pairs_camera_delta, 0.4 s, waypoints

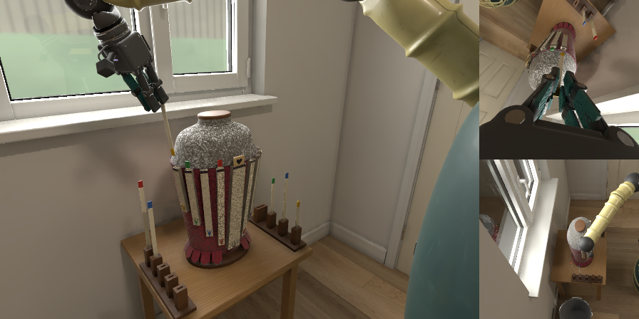R -195 -138 664, 29 67 69, -83 -18 53, 11. Base. Camera 627, 0 -94 -35

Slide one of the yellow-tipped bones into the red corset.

position x=+10 y=+102 z=+52 rotation rx=+0.1 ry=+0.0 rz=-0.1 grip=-11
